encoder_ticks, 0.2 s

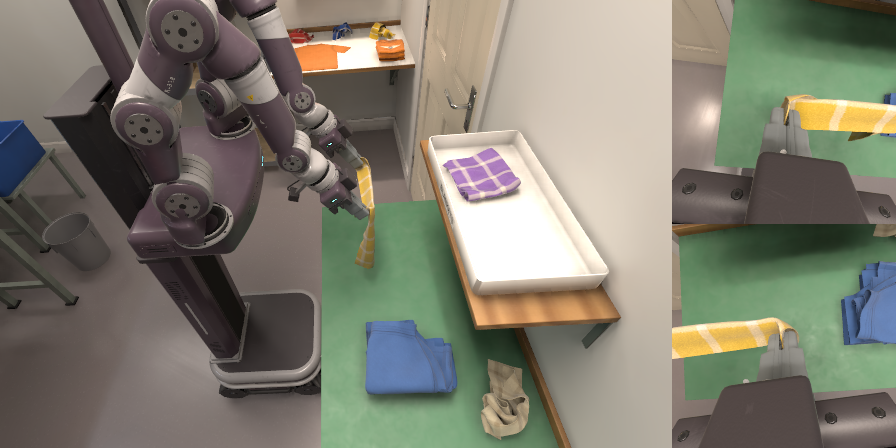R joints -11 0 27 135 12 -17 -6, 402 -139 1052, 56 4 -82, 7 -100 0, 3. L joints -32 10 17 133 54 -19 -28, 402 44 1054, 56 -4 -83, -6 -100 1, 3. Torso joints 777. Base. Camera 375 -733 1653, -4 68 -73, 100 -2 -7
1926,2048,2359,3584,2189,1854,1975,3,1683,2163,2243,3564,2660,1830,1733,3,777,0,0,2048

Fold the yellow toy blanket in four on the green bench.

1926,2049,2358,3584,2195,1853,1970,4,1682,2165,2241,3565,2664,1828,1729,5,777,0,0,2048
